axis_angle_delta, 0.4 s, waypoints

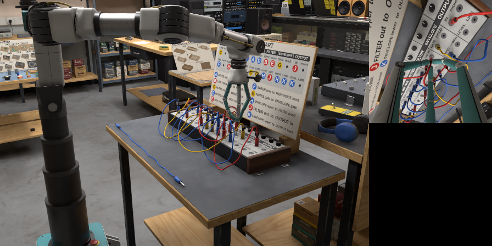R 681 -240 132, 0 0 -100, -99 -10 0, 8, tips 0 -9 200, 10 6 199, -10 6 199. Base. Camera -19 -1448 607, 34 88 -34, 93 -37 -2

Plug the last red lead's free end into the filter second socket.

position: -0.3 -0.1 -2.0; rotation: 0.99 -0.08 -0.07 0.4; gripper: 0.3; thumb: 0.0 0.4 0.0; index: -0.2 -0.1 0.0; middle: 0.2 -0.2 0.0
base: 0.1 0.0 0.0
